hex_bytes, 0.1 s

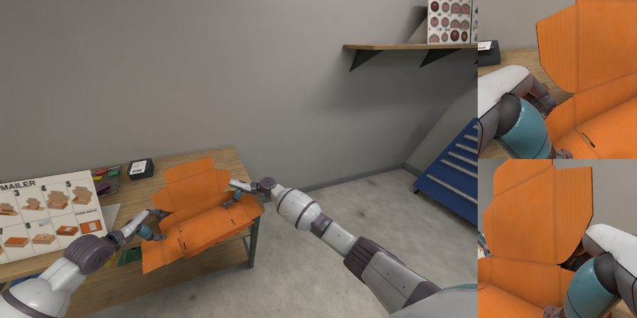R -95 657 537, -74 59 -33, -65 -49 58, 48, tips 21 25 151, 30 94 155, 6 95 154. L -322 645 374, 51 82 24, 23 14 -96, 52, tips 21 -22 154, 29 -95 155, 6 -94 154. Base. Head -15 37. Camera 1531, 0 60 80, 100 0 0

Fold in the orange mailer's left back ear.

80080080080080080086D8008008008008008008008008008C681386188B79278E90F800800800800800800800800800800800800800800
